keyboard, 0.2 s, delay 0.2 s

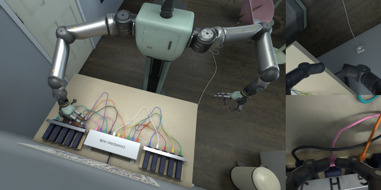R -463 923 265, 1 89 -45, 98 -11 -18, 6, tips 0 -14 130, 23 103 128, 0 10 132, -23 106 126. L 632 827 355, -19 97 -15, 59 -1 -81, 25, tips 0 22 129, 23 -102 129, 0 -21 131, -23 -103 129. Base. Camera 966, 4 89 46, 100 -5 0

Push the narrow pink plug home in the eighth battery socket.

R> w1 x6
